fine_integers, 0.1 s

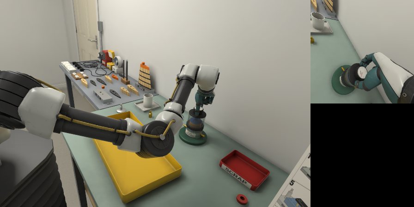R 514 -599 155, 0 0 -100, 99 -14 0, 51, tips 14 13 125, 24 78 125, 7 79 126, -10 40 59, -22 40 52. Base. Camera -242 -536 552, 87 16 -47, 22 -97 8
51383,-59894,15478,23681,20610,-49,5077,1426,1303,12455,2435,7837,12522,676,7923,12563,-982,3999,5902,-2205,4045,5234,0,0,0

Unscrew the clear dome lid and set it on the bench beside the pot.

51380,-59833,15279,26904,16187,78,4997,1512,1457,12455,2335,7837,12522,673,8013,12576,-993,4025,6211,-2105,3945,5834,-6,6,-3
